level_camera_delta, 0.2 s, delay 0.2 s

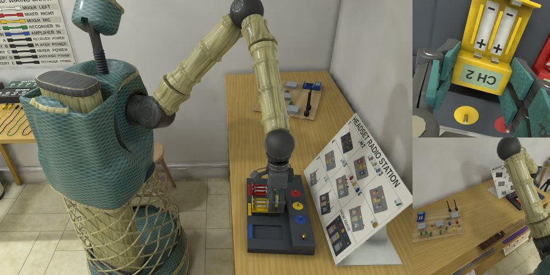R 189 832 817, 1 100 0, 9 0 100, 55. Base. Camera 901, -3 57 82, 100 5 0

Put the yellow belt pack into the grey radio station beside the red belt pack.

R502510500500500500492 B500500500
